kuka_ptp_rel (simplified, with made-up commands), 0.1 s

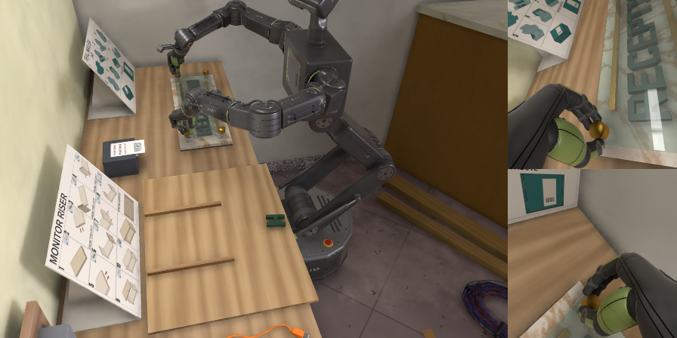R joints 100 57 -105 96 60 -95 108, 522 -408 64, 0 1 -100, 34 -94 -1, 16, tips 17 31 124, 23 59 124, 7 65 126, -10 43 56, -22 42 51. L joints 101 37 -106 97 99 -42 -4, 516 63 63, 0 0 -100, -50 87 0, 18, tips 13 -31 124, 24 -65 125, 6 -62 125, -10 -43 56, -22 -42 51. Torso joints 328. Base. Camera 558 1371 984, -17 -74 -65, -98 21 1

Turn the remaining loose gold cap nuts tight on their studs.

R: PTP_REL {A1 0.23, A2 -1.41, A3 -1.16, A4 -1.71, A5 1.37, A6 -1.17, A7 3.34}
R: GRIP(1.4)
R: SET_thumb({thumb_x 0.1, thumb_y -1.0, thumb_z 0.0})
R: SET_middle({middle_x -0.1, middle_y 1.4, middle_z -0.1})
L: PTP_REL {A1 -1.78, A2 -0.35, A3 1.76, A4 -1.89, A5 3.12, A6 -1.87, A7 -6.93}
L: GRIP(3.4)
SET_torso({t1 3.6})
